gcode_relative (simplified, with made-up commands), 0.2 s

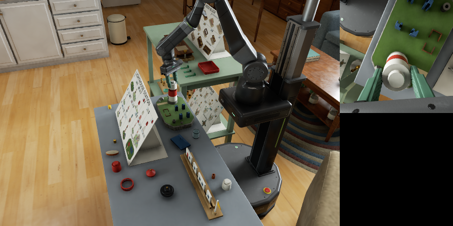R 406 -234 898, -9 17 -98, 87 50 0, 44. Base. Camera 815 984 1739, -24 -74 -63, -95 31 -1

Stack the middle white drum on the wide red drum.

G91 G1 X0.8 Y-0.6 Z-6.8 A0.1 B-0.4 C-0.5 S40.0
